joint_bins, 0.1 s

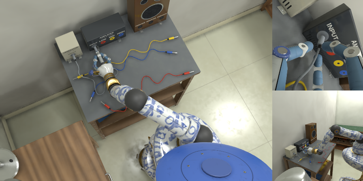R joints -44 62 -12 97 38 -56 56, 686 284 45, 98 7 -20, 16 -85 49, 20, tips 0 -18 147, 15 9 146, -16 10 146. Torso joints 552. Base. Camera -1 332 1570, 27 -11 -96, -36 -93 0

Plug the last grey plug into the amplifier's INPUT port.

128 128 128 129 127 128 129 20 128 128 128 128 128 128 128 128 128 128 128 128 128
